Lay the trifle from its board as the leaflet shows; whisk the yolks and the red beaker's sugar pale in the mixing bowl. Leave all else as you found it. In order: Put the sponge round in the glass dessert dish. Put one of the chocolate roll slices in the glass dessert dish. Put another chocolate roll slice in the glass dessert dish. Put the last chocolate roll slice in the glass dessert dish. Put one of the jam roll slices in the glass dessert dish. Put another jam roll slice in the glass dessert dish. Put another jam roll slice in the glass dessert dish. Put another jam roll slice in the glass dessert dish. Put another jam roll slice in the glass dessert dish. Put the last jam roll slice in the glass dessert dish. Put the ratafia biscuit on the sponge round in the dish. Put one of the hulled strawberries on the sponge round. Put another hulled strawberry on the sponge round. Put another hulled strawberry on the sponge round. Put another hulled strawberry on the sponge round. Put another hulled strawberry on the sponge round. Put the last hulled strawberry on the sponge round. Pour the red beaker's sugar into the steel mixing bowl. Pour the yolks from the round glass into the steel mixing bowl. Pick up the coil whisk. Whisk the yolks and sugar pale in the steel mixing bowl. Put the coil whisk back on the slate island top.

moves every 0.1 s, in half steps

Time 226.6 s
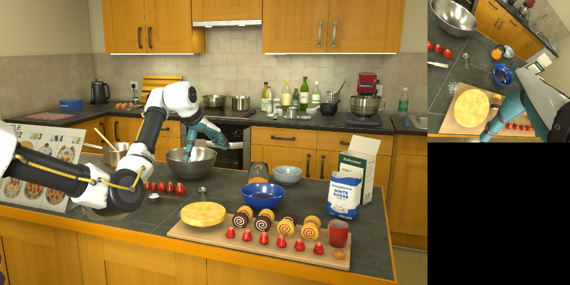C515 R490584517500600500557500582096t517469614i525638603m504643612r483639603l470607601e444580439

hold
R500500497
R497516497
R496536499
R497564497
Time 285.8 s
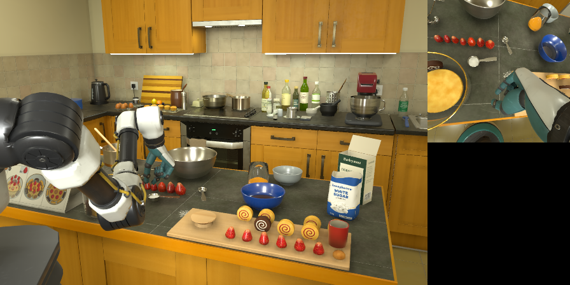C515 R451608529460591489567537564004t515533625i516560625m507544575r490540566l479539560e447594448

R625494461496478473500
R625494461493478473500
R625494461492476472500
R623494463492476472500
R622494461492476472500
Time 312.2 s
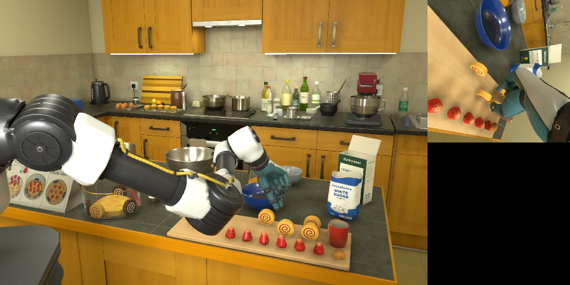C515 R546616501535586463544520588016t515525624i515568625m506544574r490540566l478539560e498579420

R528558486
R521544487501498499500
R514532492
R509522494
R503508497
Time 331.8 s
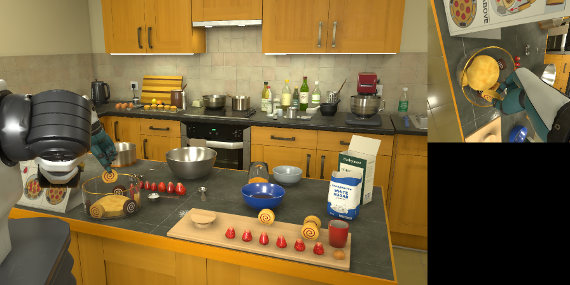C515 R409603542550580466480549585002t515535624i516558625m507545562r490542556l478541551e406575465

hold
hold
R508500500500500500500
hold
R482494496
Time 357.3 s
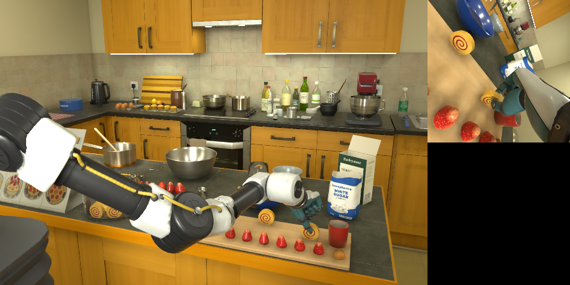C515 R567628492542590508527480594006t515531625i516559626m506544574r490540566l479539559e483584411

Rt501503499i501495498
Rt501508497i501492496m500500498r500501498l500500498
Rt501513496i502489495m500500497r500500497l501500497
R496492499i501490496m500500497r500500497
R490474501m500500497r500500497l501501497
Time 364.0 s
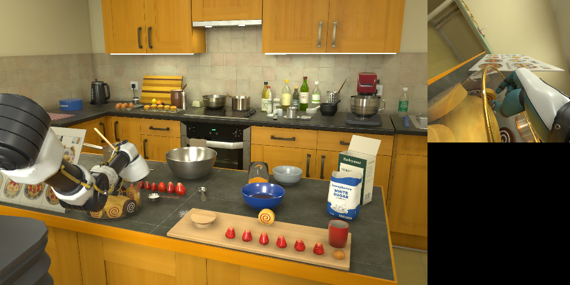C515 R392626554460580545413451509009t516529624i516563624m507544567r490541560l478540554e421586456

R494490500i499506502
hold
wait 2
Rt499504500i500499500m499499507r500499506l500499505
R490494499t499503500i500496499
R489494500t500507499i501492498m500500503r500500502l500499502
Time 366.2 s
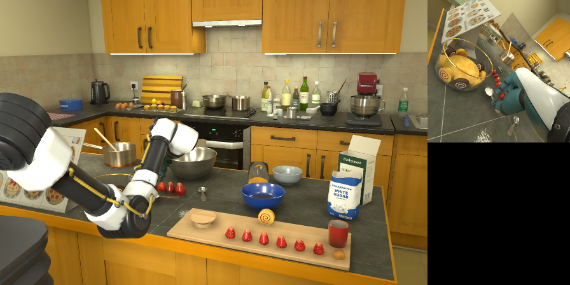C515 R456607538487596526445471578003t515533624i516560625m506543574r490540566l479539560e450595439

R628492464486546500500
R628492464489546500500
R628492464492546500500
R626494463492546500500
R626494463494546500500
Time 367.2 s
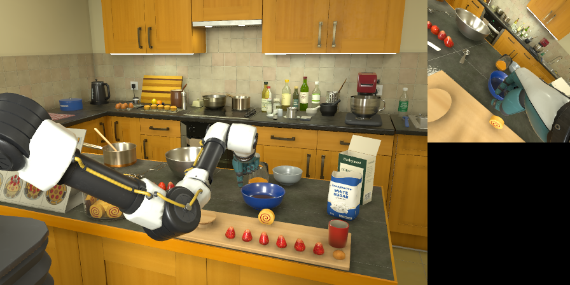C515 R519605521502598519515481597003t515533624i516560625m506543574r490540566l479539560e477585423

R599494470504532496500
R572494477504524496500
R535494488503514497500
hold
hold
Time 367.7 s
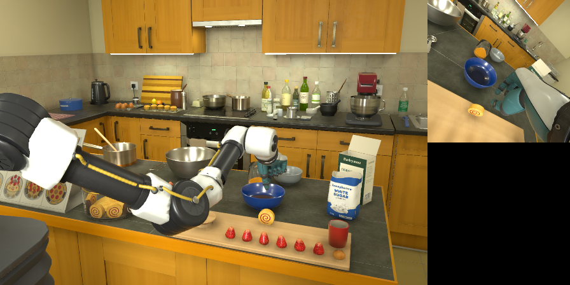C515 R540605516508598521535478591003t515533624i516560625m506543574r490540566l479539560e480581422

R496496499
hold
R497508497t500490500i499510500
R496526499
R496542499t500492500
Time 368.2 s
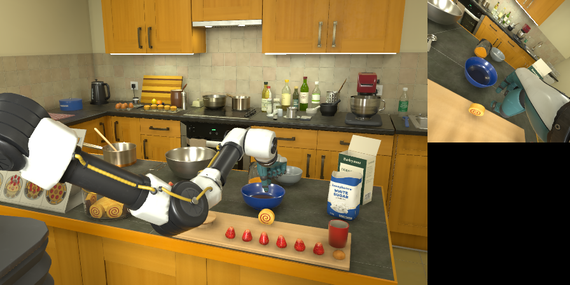C515 R540607516508597521535478591014t515526624i515567625m506543574r490540566l479539560e480582421

R496548499
R496546499
R496546499
R496546499
R497546497
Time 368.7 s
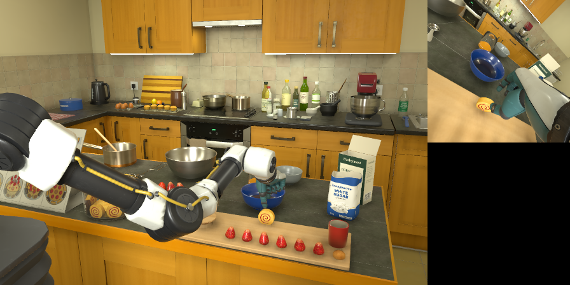C515 R539620516508598521535478591018t515523624i515570625m506543574r490540566l479539560e477585422

R497540497
R496532499
R496520499
hold
hold
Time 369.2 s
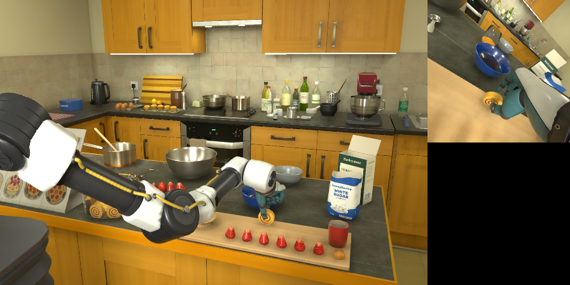C515 R539628516508598521535478591018t515523624i515570625m506543574r490540566l479539560e475587423

hold
hold
hold
R497494497
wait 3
Rt500506500i500495500
hold
Rt500506500i500495500
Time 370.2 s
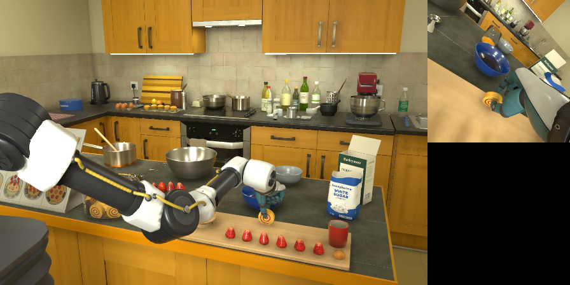C515 R539628516508598521535478591011t515528624i515566625m506543574r490540566l479539560e475587423

Rt500505500i500495500
Rt500504500i500495500
Rt500504500i500495500
Rt500505500i501494500
Rt500502499i500497499
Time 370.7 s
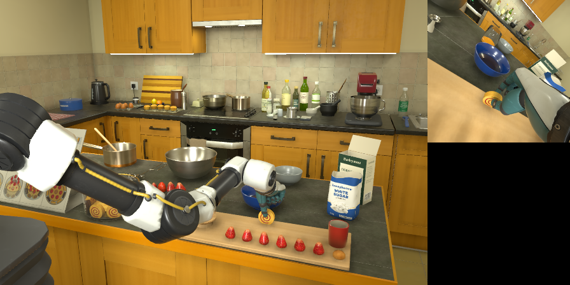C515 R539628516508598521535478591005t515532625i515561626m506543574r490540566l479539560e475587423

Rt501506498i501494498m500500498r500500499l500500499
Rt501511496i502490496m500500497r500500497l501500497
R497484497t501512496i502490496m500500497
R497464497t501512497i502490497m500500497r500500497
R484440501500496500500t501511497i501491497m500500497r500500497l501500497
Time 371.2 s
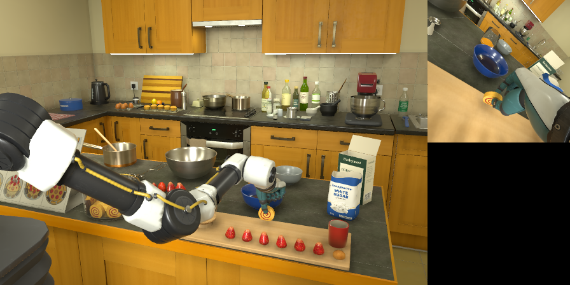C515 R539625516508598521535478591002t515534624i516558625m506543571r490540563l479539557e476586422

R459420510501492501500m500500497
R428422521501486504500m500500497r500500497
R401438530501480504500m500500497r500500497l500500498
R385456537501474504500
R378466539501472504500m500500497r500501497l500501498
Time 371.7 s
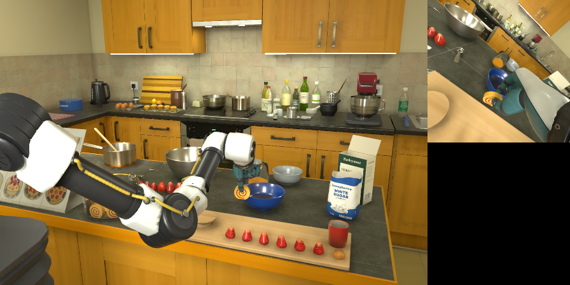C515 R521610522503597522523478595001t515534624i516558625m506544567r491540559l479539553e475588422

R378472539501472504500
R375474539504472504500
R375476539504472504500m500501498r499501499l500501499
R375476539506472506500
R375478539507472504500
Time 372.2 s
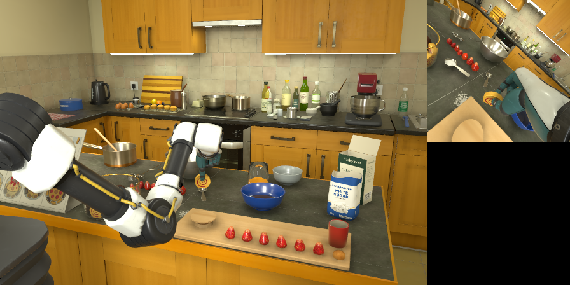C515 R486604533493596525498474597002t515534624i516558625m506545563r490541557l479541551e463594429

R375482539508472503500r500502499l500501499
R377484537508472503500
R377486537508474503500
R375486539508474503500
R375490539510472501500
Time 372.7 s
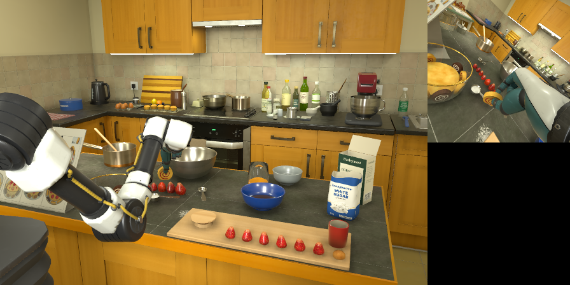C515 R455601543484594530476467591002t515534624i516558625m507545563r490543556l478542551e445597439

R375492539511472503500
R374492537513472502500
R377494537513474502500
R377498537513474502500
R377502537514474503500
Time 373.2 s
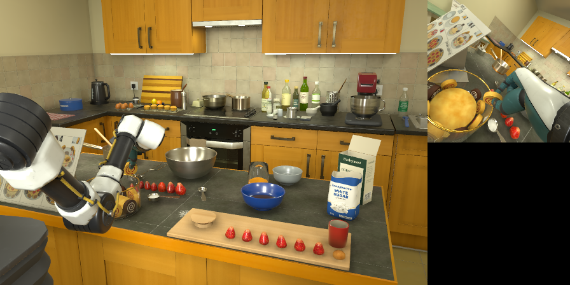C515 R423600553475591535456458579002t515534624i516558625m507545563r490543556l478542551e426595447

R374504537516474502500
R389508533514478503500
R415508525513484502500
R449508514507490501500
R477502505
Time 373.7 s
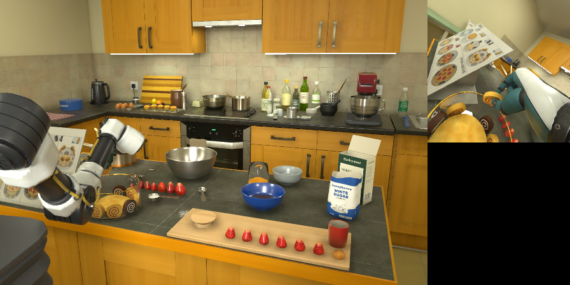C515 R401603560468587539446450568002t515534624i516558625m507545563r490543556l478542551e414592451

R494498500
hold
hold
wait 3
R499498499t502511497
R499498499501500499500
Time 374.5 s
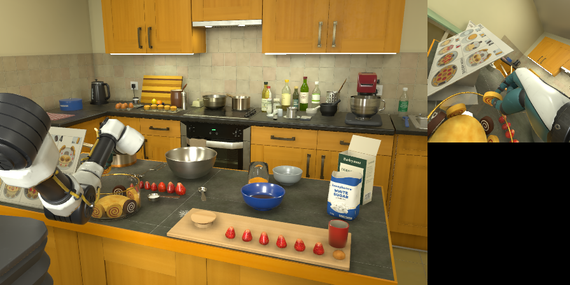C515 R401603560468587539446450568002t515534624i516558625m507545563r490543556l478542551e414592451

hold
hold
R489536508
R480576520
R477594522
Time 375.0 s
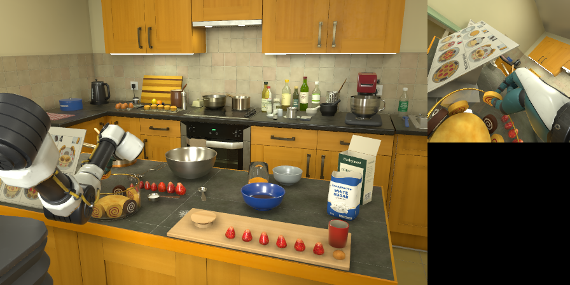C515 R400611562469587539446450567002t516535624i516558625m507545563r490543556l478542550e414591452

R480582520
R486564511
R494546503
R499528499
R500518497
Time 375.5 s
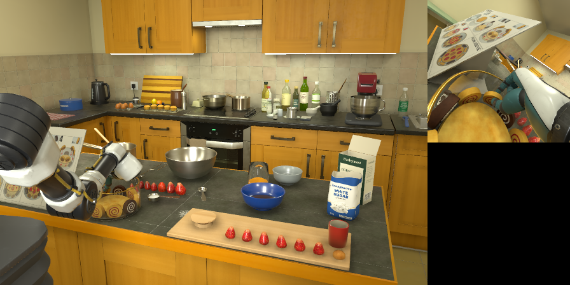C515 R397627565469587539446450567002t516535624i516558625m507545563r490543556l478542550e415590453

R497508497
hold
hold
hold
Rt501508497i501494498
Rt500503499i500498499
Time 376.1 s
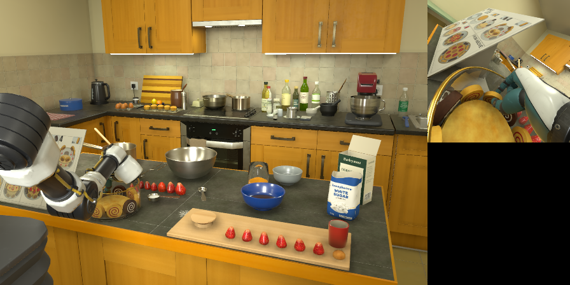C515 R397628565469587539446450567002t516535624i516558625m507545563r490543556l478542550e415590453

Rt500499500i500501500
Rt500497500i500503500
Rt500496500i500504500
hold
hold
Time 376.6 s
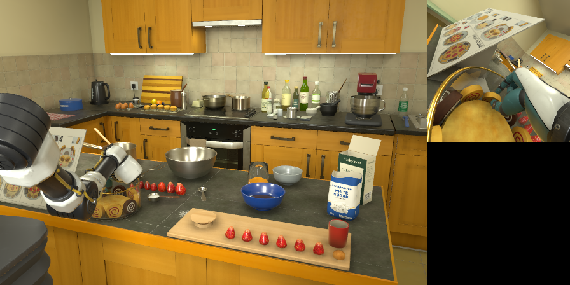C515 R397628565469587539446450567007t516530624i516561625m507545563r490543556l478542550e415590453

hold
Ri499503500
hold
hold
R499492499i499504501
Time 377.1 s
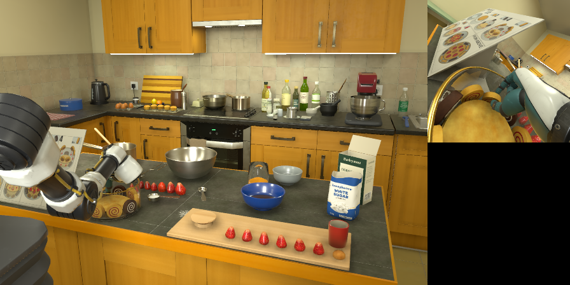C515 R397628565469587539446450567008t516530624i516562624m507545563r490543556l478542550e415590453

R499488499
R497486497i499504501
R496486499
R496490499
hold
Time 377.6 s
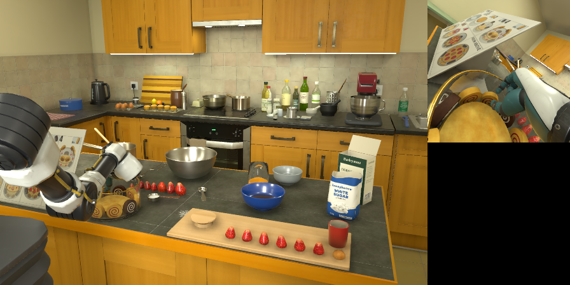C515 R398626564469587539446450567009t516530624i515563625m507545563r490543556l478542550e414590453

Ri499504501
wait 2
R496496501t500501500i500501500m500499511r500497510l501497509
R494494503t500506499i501496499m500499510r500497509l501497508
R493494504t500510498i501492498m500500505r500499504l500499504
R494492503t500510497i501492498m500500497r500500497l500501498
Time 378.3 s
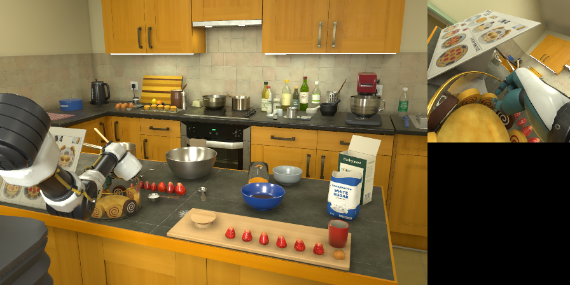C515 R397625565468586539446450567000t516537623i516557624m507544571r490540563l479539557e414589453

R496474499t501508498i501494498m500500497r500500497
R503448492i501496499m500500497r500500497l501501498
R521422479497504500500m500500497r500500497l501501498
R544412465493508501500t499494502i499507502m499500506r500500505l500499505
R577432453483516503500t499496502i499504502m500500505r500500505l500499504
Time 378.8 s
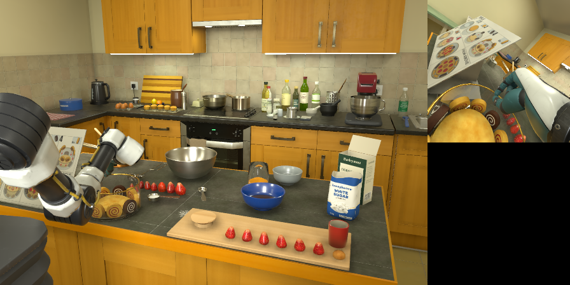C515 R403610561470587538449452571000t516539623i517557624m506543571r490540562l479539557e414592451

R602462447476524504500t499493502i499505502m500499504r500499503l500498503
R616488444473528504500i499502501m500500502r500500502l500500502
R619494444473530504500
R621496443473532504500
R618496443476534504500
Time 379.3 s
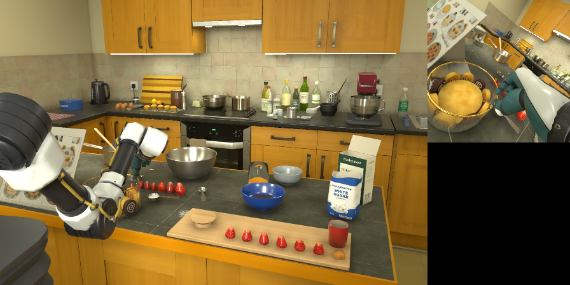C515 R433608547474593524472468590003t515534624i516560625m506543574r490540566l479539560e428598444

R618496443476534504500
R618496443479534504500
R618496443479534504500
R618496443480536503500
R619494444483538503500
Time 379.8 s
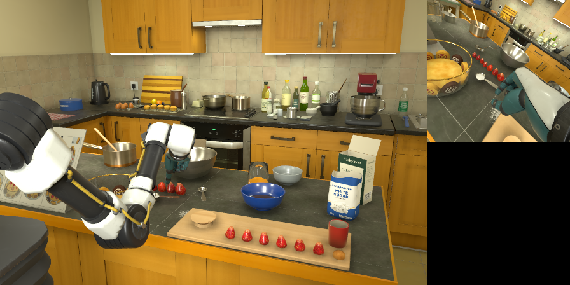C515 R461607534476596515499484599003t515534624i516560625m506543574r490540566l479539560e448599435

R618496443483538503500
R618496443484536501500
R619496442486538500500
R616496442487538501500
R616496442490538501500
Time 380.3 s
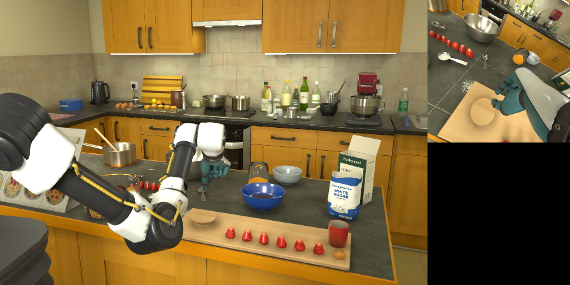C515 R492607519479597510532497595003t515534624i516560625m506543574r490540566l479539560e467594424

R616496442492538500500
R618494443492540500500
R615494443493540499500
R616496442494540497500
R616496442496540496500
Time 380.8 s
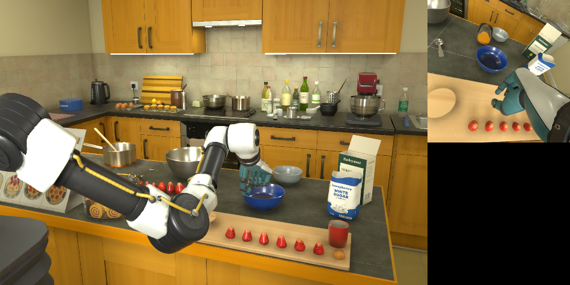C515 R523607505482598511562503578003t515534624i516560625m506543574r490540566l479539560e481586413

R621494440497542494500
R618494440499540496500
R609496443500538494500
R589496454500532494500
R563496467500522494500
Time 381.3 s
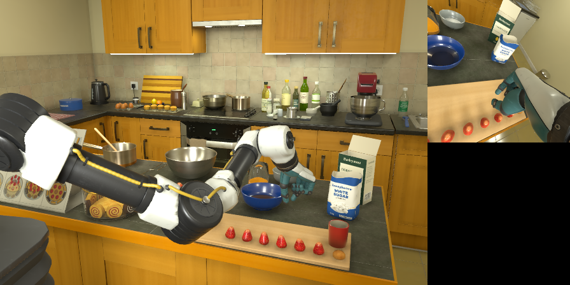C515 R552607492489598515585501553003t515534624i516560625m506543574r490540566l479539560e487578409

R533496482500512497500
hold
hold
hold
hold
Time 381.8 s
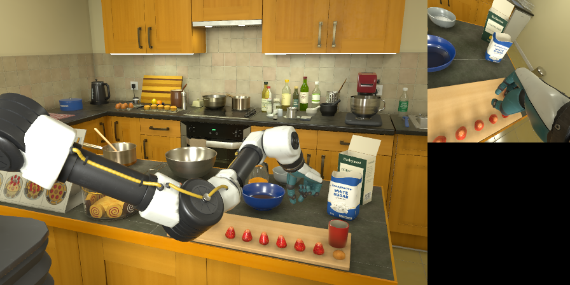C515 R557607490491598515587500549003t515534624i516560625m506543574r490540566l479539560e488577410

B502498495
B507493481
B514486463
R504500501500500500500 B518482452
B519481450
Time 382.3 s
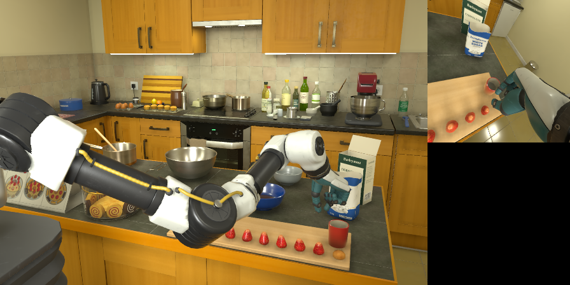C515 R574607472493598516592500538003t515534624i516560625m506543574r490540566l479539560e495577403

B516483457
B510490474
hold
hold
hold
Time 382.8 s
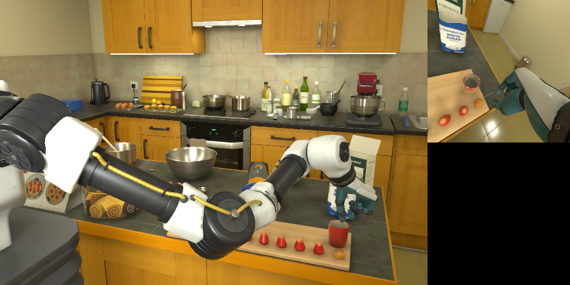C515 R582607462495599516595500532003t515534624i516560625m506543574r490540566l479539560e500577395

hold
hold
hold
hold
hold
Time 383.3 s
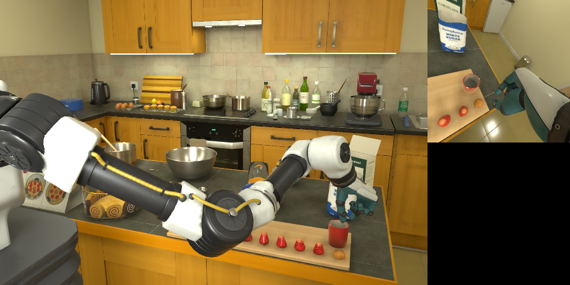C515 R583607462494598516595500532003t515534624i516560625m506543574r490540566l479539560e500577396

hold
hold
R496496499
R497504500t500489500i499511500
R497520503t500484500i499516500
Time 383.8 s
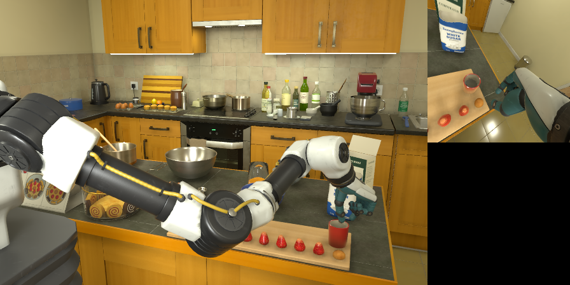C515 R583608462494598516595500532011t515528624i515565625m506543574r490540566l479539560e500577396

R496534507
R494538508
R496536507i500502500
R494538506
R494538506
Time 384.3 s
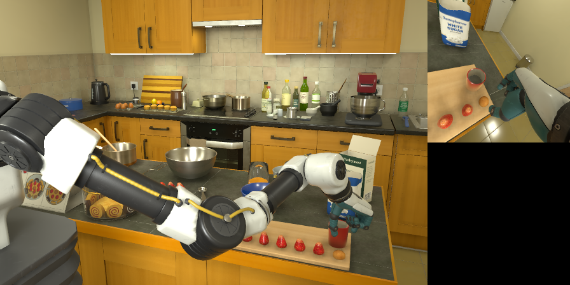C515 R582619464494598516595500532027t515518624i515576625m506543574r490540566l479539560e497581399

R494538506
R496536507
R496538507
R496538507
R494536506
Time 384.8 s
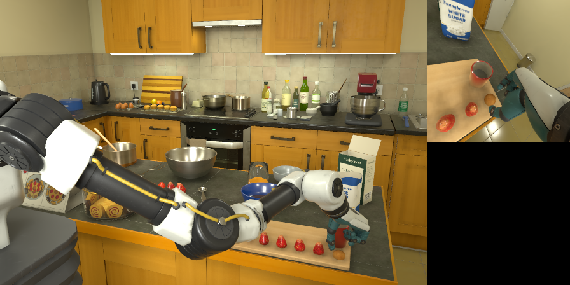C515 R582629466494598516595501532027t515518624i515576625m506543574r490540566l479539560e495584404

R494534506
R493528504
R494520503
hold
hold
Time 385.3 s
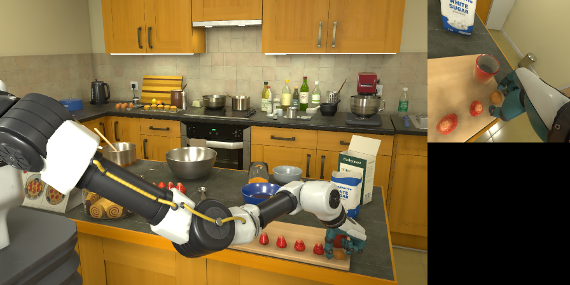C515 R581635467494598516595500532027t515518624i515576625m506543574r490540566l479539560e493585407

R496496499
hold
Rt500505500i500495500
hold
Rt500505500i500495500
Rt500504500i500495500
Rt500504500i500495500
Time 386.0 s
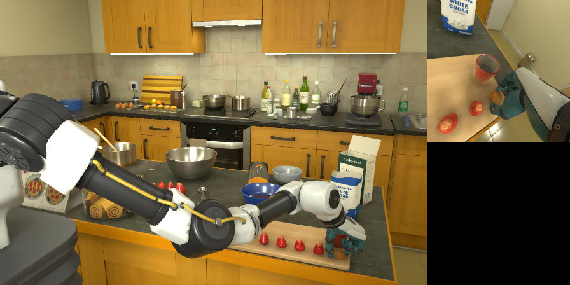C515 R581635467494598516595500532019t515522624i515571625m506543574r490540566l479539560e493585407

Ri500495500
Rt500504500i500495500
Rt500502499i500497499
Rt500507499i501493498m500500498r500500498l500500498
Rt500508498i501492498m500500497r500500497l501500497
R497494497t500509498i501492498m500500497
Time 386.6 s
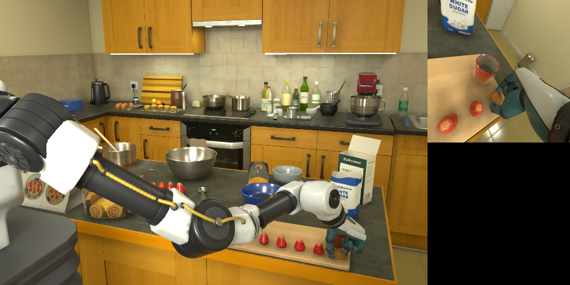C515 R581635467494598516595500532016t515524624i515567625m506543572r490540563l479539558e493585407

R499478496m500500497r500500497l501501497
R497454494i501492498m500500497r500500497
R483424503500494500500m500500497l500500498
R464404518499488504500m500500497r500500497l500500498
R439406541497482506500
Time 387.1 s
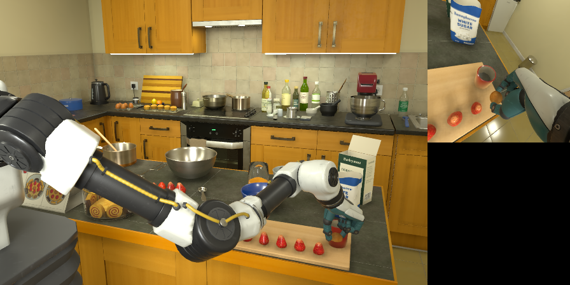C515 R577620469492599515593502537015t515525624i515567625m506543567r491540559l479540554e495584402

R416418563497474508500m500500497r500501497l500501498
R402438574497468508500
R399446580497466508500
R396454583497466508500t501508498m500501498r499501499l500501498
R395458581499464507500
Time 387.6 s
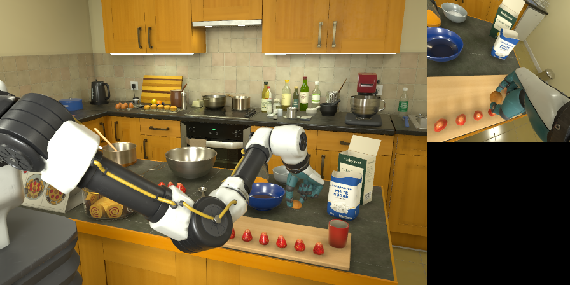C515 R553607488483598509579508560016t515525624i515567625m506544564r490541557l479541552e492585410

R395464581499462504500
R395468581499462504500m500501499r500501499
R395474581501462504500
R390478583501462504500
R392482581501460501500
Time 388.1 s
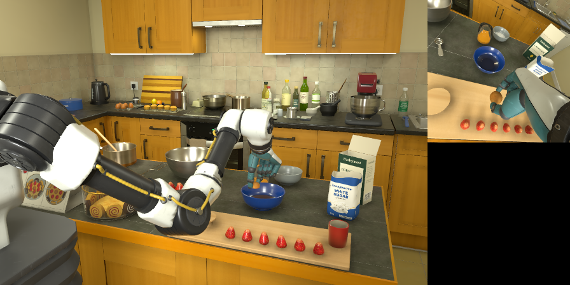C515 R526601508478597502555510583016t515525624i515567625m506545563r490542556l478542551e481587428

R392486581503460500500
R392494581506460500500
R390498583506460500500
R390502583507458499500
R390508580507458496500
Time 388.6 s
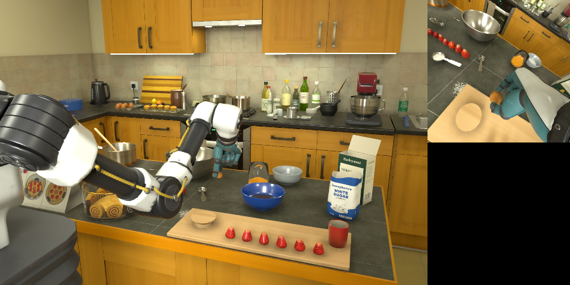C515 R499601529478598499522506597016t515525624i515567625m506545563r490542556l478542551e466585445

R392516578509460494500
R396522577509460494500
R416528560507468496500
R440528542506478497500
R469520520504490499500
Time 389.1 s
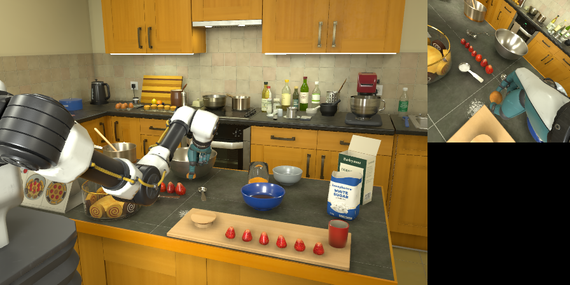C515 R479607544482598498495501600016t515525624i515567625m506545563r490542556l478542551e452581455

hold
hold
hold
hold
hold
B497502508
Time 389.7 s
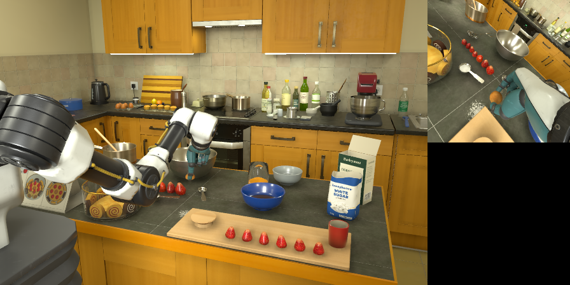C515 R478608545482598499494500600016t515525624i515567625m506545563r490542556l478542551e452582455

B491506523
B485509539
B480512552
B476514562
B475515565
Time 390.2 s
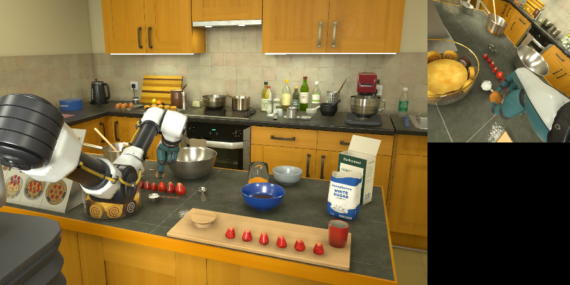C515 R452608550482598497481500598016t515525624i515567625m506545563r490542556l478542551e435582458

B476515563
B479513557
B484510544
B489506529
B495503513
